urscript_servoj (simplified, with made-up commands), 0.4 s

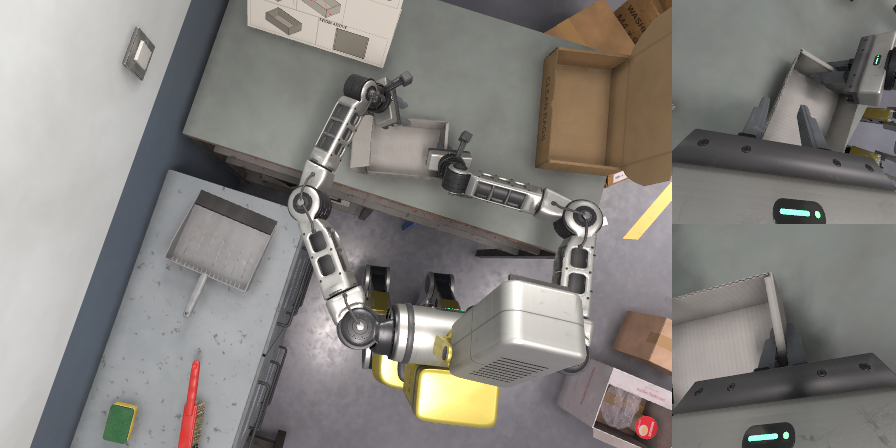R joints 84 11 -99 88 -132 74 86, 542 18 30, 59 1 -81, 2 -100 0, 9. L joints 78 31 -65 56 -75 81 -53, 595 149 117, 6 -61 -79, -97 -24 11, 40. Torso joints 395. Base. Camera 197 297 1256, 7 0 -100, 11 -99 1
right: servoj([1.4650, 0.1841, -1.7364, 1.5346, -2.3093, 1.2880, 1.4994])
right: rq_move(233)
left: servoj([1.3630, 0.5466, -1.1428, 0.9808, -1.3134, 1.4212, -0.9191])
left: rq_move(163)
set_torso([0.395])
set_base([0.000, 0.000, 0.0000])

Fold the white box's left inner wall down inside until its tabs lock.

right: servoj([1.4602, 0.1839, -1.7449, 1.5384, -2.3283, 1.2844, 1.5121])
right: rq_move(238)
left: servoj([1.3054, 0.7012, -1.0855, 1.1430, -1.2453, 1.3360, -0.6409])
left: rq_move(156)
set_base([0.000, 0.000, 0.0001])
